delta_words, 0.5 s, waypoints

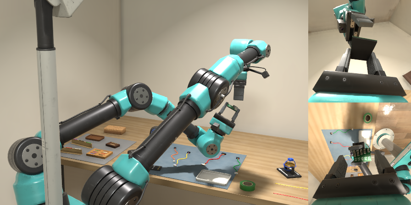R 351 381 1601, -1 100 -7, -22 -7 -97, 74. L 331 439 1620, 49 -86 11, 85 45 -27, 44. Camera 739, 0 25 97, 100 -1 0

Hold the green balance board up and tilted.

R left 18 down 49 away 23 tipnear 1 ccw 9 tipleft 1 close 40 L left 64 down 38 near 13 tipnear 15 cw 9 tipleft 6 close 10
